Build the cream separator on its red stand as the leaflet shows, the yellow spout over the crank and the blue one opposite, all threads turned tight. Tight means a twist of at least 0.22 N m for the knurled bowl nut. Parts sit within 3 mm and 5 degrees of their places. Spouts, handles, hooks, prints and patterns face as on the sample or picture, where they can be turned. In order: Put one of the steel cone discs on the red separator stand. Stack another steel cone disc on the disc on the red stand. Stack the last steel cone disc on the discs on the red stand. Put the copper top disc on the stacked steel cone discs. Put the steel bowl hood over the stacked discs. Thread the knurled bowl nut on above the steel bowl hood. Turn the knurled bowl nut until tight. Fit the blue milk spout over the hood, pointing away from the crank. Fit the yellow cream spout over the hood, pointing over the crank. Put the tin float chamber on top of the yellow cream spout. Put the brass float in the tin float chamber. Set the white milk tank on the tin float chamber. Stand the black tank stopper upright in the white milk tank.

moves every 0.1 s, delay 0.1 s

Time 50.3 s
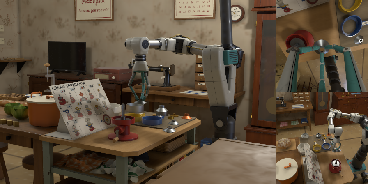C509 R503585761501600500597499526021t500483698i515509698m486509699e563515829

R454481447
R458486452
R464492458
R475499470
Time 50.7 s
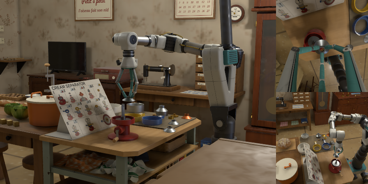C509 R489580744501600500597499526021t500483698i515509698m486509699e548512812

R485504481
R493506492
R497505497
R500503499500500501500
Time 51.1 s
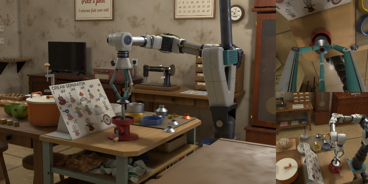C509 R483581738501600500597499526021t500483698i515509698m486509699e543513804

hold
hold
hold
R500503496
R500507493
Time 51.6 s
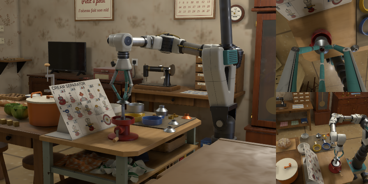C509 R483582738500600500597500526021t500483698i515509698m486509699e543513804

R500512493
R500516495
R500520498
R500523499
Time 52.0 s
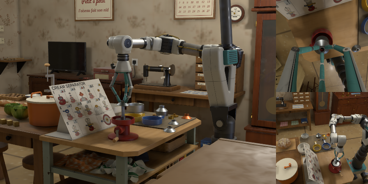C509 R483585736500600500597500526021t500483698i515509698m486509699e542515803

R500527499
R501530499
R501529499
R500527499
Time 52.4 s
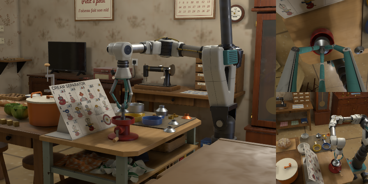C509 R483594736500600500597500526021t500483698i515509698m486509699e541520804

R500521499
R500515498
R501508498t500517494m524485489
R501503498
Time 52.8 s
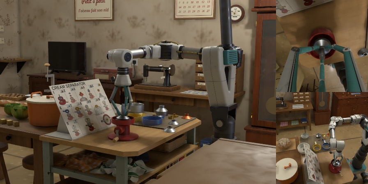C509 R483602736500600500597500526021t500483698i515509698m486509699e541524804

hold
hold
R500501499t500509498i488493496m512492496
R500500499t500501500i500500501m500500501
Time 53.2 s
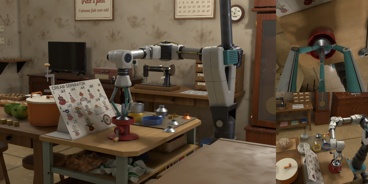C509 R483602736500600500597500526022t500483698i515509698m486509698e541524804

Rt500499500i501500500m499501500
R500498499t500499500i501501500m499501500
R500491499t500498499i501501499m499501499
R501479499t500498500i502501500m498501500
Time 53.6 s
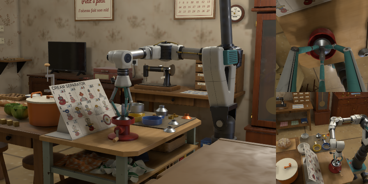C509 R483603736500600500597500526026t500481699i517510699m484510699e541524804

R501463498t500491500i508504500m492504500
R501452499t500489501i510505501m490505501
R503449501i508505501m491505501
R506454505
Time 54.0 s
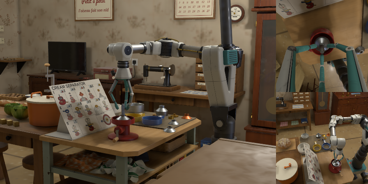C509 R483591736500600500597500526046t500470699i526514699m475514699e541519804

R516467515500498500500m498501500
R527481526500495500500t500499500
R537495537500493499500
R543506543500491499500e537504547
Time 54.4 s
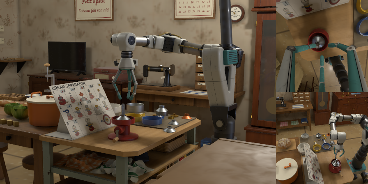C509 R489581742499600500596501529051t500468699i527516700m472516699e545513808

R546515545500489499500
R547519545500488500500
R547522545500488499500
R546522545501488499500
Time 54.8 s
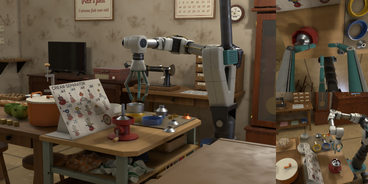C509 R503585758499600500591501540051t500468699i527516700m472516699e559515825

R546522544501489499500
R546522544500489499500
R545522545500489500500e561512534
R546522545500488500500e563513530
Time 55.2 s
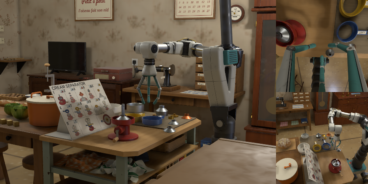C509 R519593773500600500585501552051t500468699i528516700m472516699e576520838

R546522545501488500500e565512526
R546522544501488499500
R545522545500488499500
R545523544500489499500
